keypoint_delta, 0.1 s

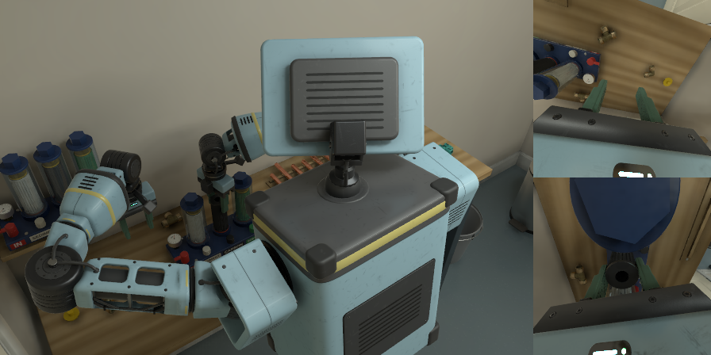R -168 1044 1051, -1 100 0, 73 1 -68, 46. L -347 926 848, 0 100 0, -83 -1 -56, 52. Base. Camera 1190, -1 67 75, 100 2 0

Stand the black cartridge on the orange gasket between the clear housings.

R501504502487500509511500487 L499499501499500501499500501 B500500500
